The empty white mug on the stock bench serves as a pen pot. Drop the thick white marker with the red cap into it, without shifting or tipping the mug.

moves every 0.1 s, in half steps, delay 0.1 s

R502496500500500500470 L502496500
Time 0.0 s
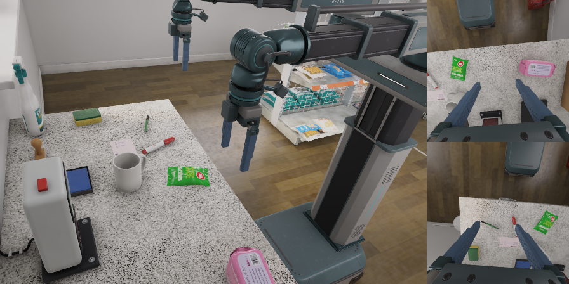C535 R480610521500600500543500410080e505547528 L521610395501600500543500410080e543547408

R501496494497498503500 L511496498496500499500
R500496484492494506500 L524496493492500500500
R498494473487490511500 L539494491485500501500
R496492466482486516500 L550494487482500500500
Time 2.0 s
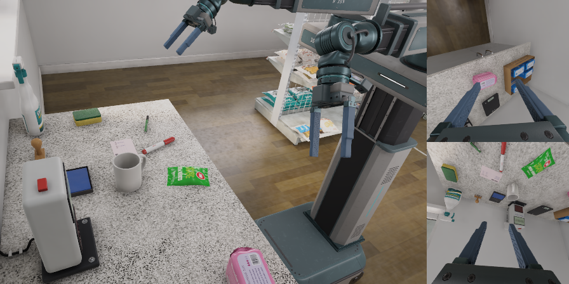C535 R475585490443560444571500429050e536547532 L569595383499577436532440427080e591547436

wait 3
L502498500
hold
R505498503
hold
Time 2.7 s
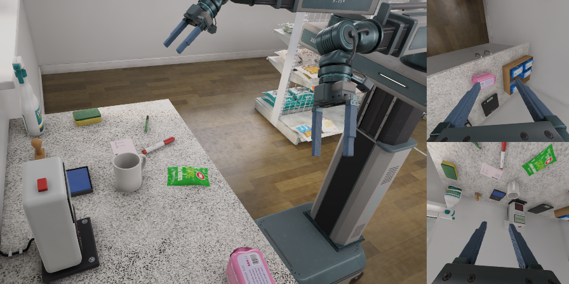C535 R475584490443560444571500429050e536547532 L569595383500577436533439428080e591547436

hold
R502496500
hold
R502498500
R502502500 L502502500
R502510500e500512500 L502510500e502512500
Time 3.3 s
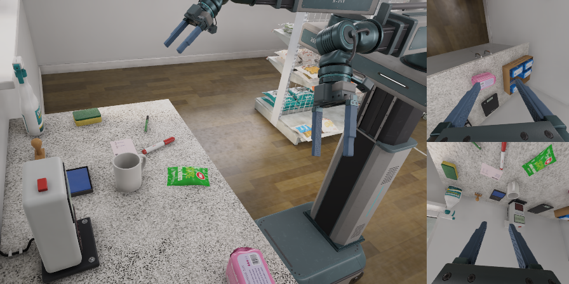C535 R476585490443560444571500429050e536547533 L570595383500577436533439428080e591547436

R502518500e500522502 L501520502e502522500
R502526500e500530502 L501528502e502530500
R503534503e500536502 L504534501e502536500
R503542503e500542500 L504542501e500542498
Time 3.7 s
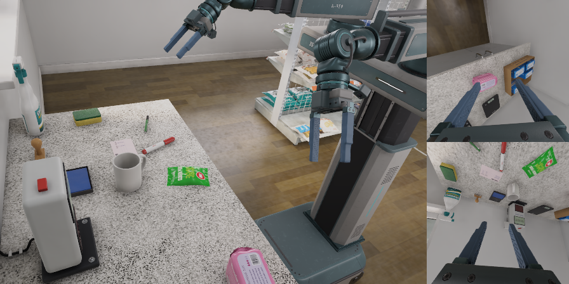C535 R476590490443560443571500429050e536553533 L569601383500577436533439428080e591553436

R502548500e498546500 L502548500e501546496
R502554500e495546497 L502556500e499546494
R502554500e495546497 L502556500e499546494
R502552500e497546497 L502554500e501546496
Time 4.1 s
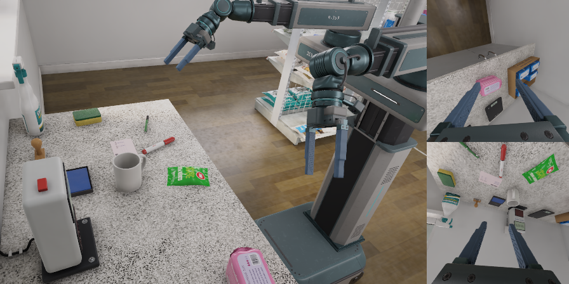C535 R476600491444561444571500429050e536560532 L570610383500578437532440427080e591560436

R502548500e498546500 L502550500e500546500
R502550500e498546500 L502552500e500546498
R501550502e498546500 L501550502e500546500
R502548500e500546500 L501550502e500546500
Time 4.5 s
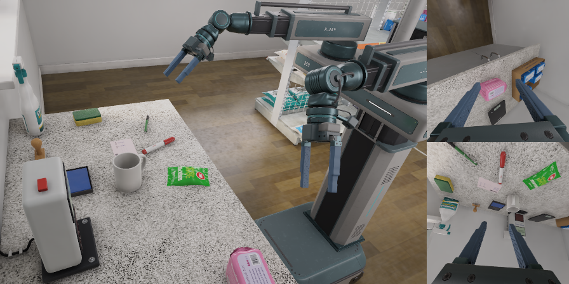C535 R476611490444561444571500429050e535573532 L569622383500578437533441426080e591573435

R502548500e500546500 L502550500e500546500
R504548501e500546500 L502550500e500546498
R501548502e500546500 L502552500e500546498
R501550502e498546500 L504552501e500546498
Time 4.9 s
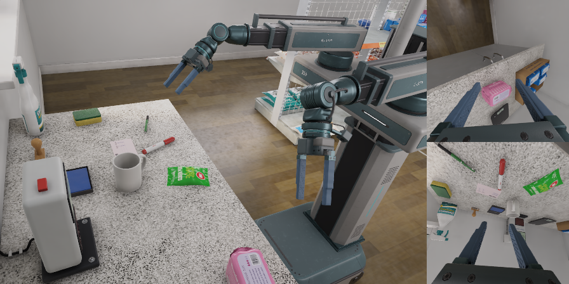C535 R476621490444561444571500429050e536583532 L569632383500578437533441426080e591583435

R502550500e498546500 L504552501e500546498
R502548500e498544500 L502550500e500544500
R502548500e500546500 L501550502e500546500
R502548500e500546500 L501550502e500546500
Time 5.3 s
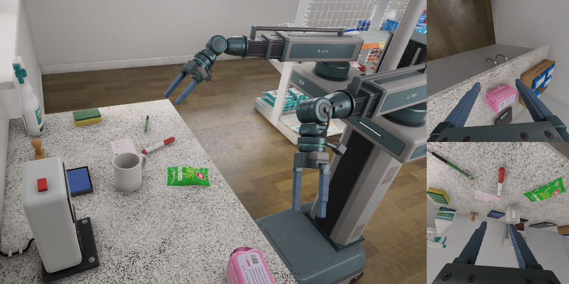C535 R476630490444561444571500429050e535590532 L570640383500578437533441426080e591590435

R502548500e500546500 L502550500e500546498
R502546500e500544500 L502548500e500544498
R502548500e500544500 L502550500e500544498
R503550503e500546500 L502552500e500546498
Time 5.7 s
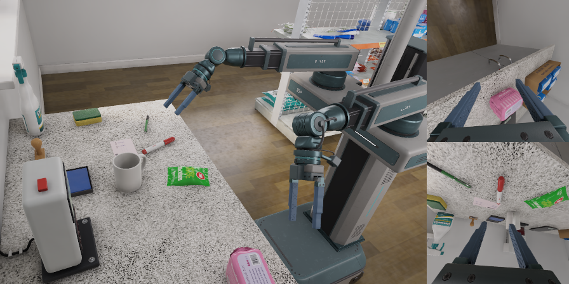C535 R476640490444561444571500429050e535600532 L570650383500578437533440427080e591600435

R502548500e500544500 L502550500e500544498
R502548500e498546500 L502550500e500546500
R502548500e498544500 L501550502e500544500
R502548500e500546500 L502550500e500546500
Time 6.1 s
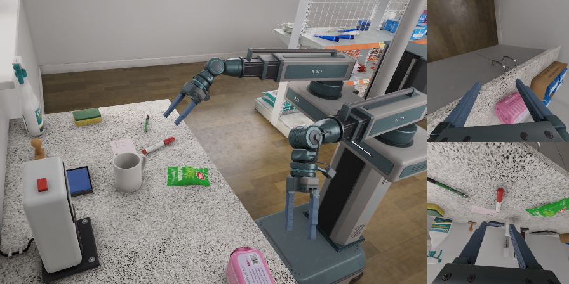C535 R476651490444561444571500429050e536613532 L570662383500578437533440427080e591613435

R502546500e500546502 L502548500e500546500
R502542500e501546502 L502544500e500546502
R501536502e503544505 L501536502e501544504
R501526502e501534502 L502528500e501534504
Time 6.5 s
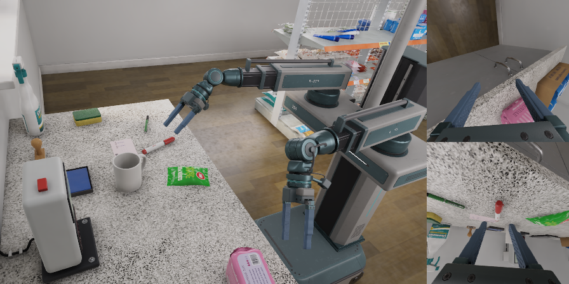C535 R476660490443560444571500429050e536623533 L570671383500577436533439427080e591623436

R502516500e500520500 L502516500e500520500
Re500508500 L502506500e500508498
hold
hold
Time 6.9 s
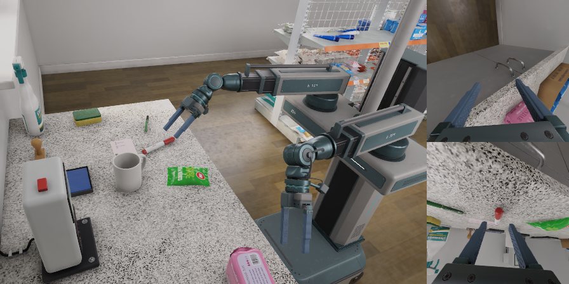C535 R476663490443560443571500429050e536625533 L570673383500576436533439428080e592625436

R496508493503500495500
R487518487508500492500
R483526486511500488500
R488526489511500488500
R495522495511500490500
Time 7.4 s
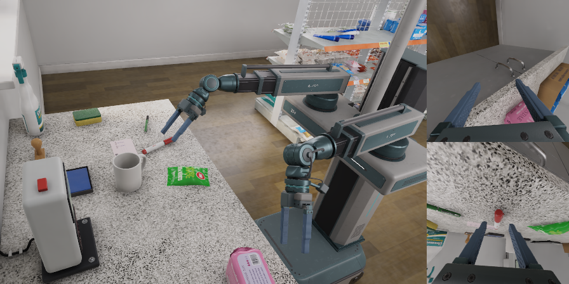C535 R473667488447567447571500429050e530625528 L570673383500577436533439428080e591625436

R500518498508500492500
R502508500505500495500
R501502502
hold
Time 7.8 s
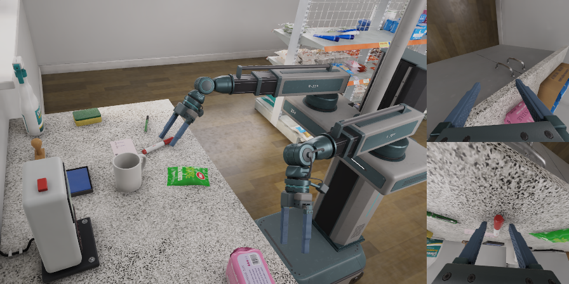C535 R472670487451572451571500429050e527625526 L570673383500577436533439428080e591625436

R501498502500500500460
R502498500500500500460
R502496500500500500460
hold
R502496500500500500462
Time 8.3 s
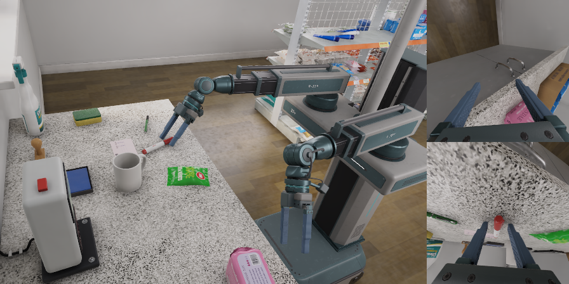C535 R472671487451572451571500429038e527625526 L570673383500577436533439428080e591625436

hold
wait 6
R500496500
hold
hold
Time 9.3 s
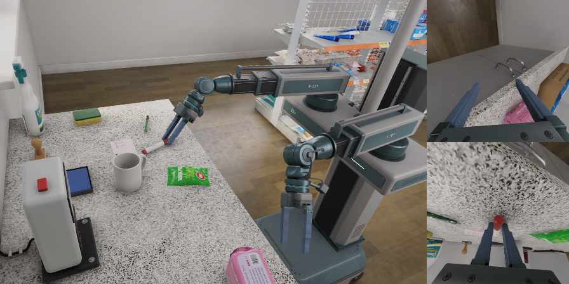C535 R472671487451572451571500429019e527625526 L570673383500577436533439428080e591625436

hold
R502494500 L502494500
R502484500e502488500 L502486500e500488500
R502470500e502474500 L502470500e500474500
R502454500e504462501 L502456500e500462502
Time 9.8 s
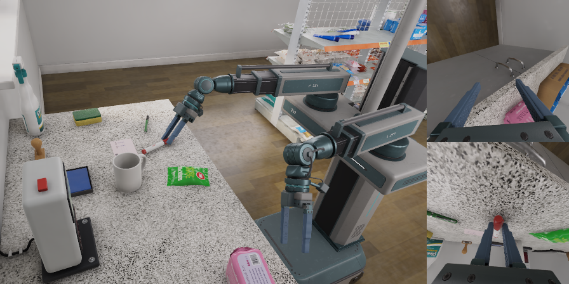C535 R472669487451572451571500429019e527623526 L570672383500577436533439428080e591623436

R502442500e505454503 L501444502e501454504
R502436500e507454506 L501438502e501454506
R501440502e505454503 L502440500e501454504
R502442500e503456503 L502444500e500456502
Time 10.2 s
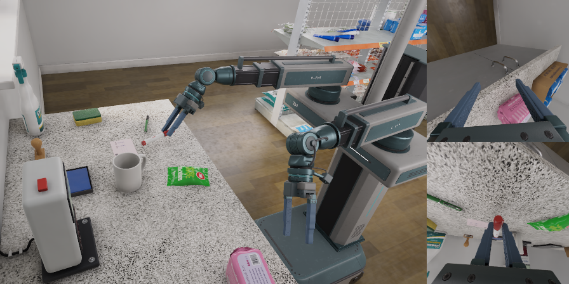C535 R472660487450571450571500429019e528615526 L570663383500576435533438428080e592615437

R502444500e504454501 L502444500e500454500
R504444501e502454500 L502446500e500454500
R504444501e502456500 L502446500e500456500
R502446500e502456500 L502446500e500456500
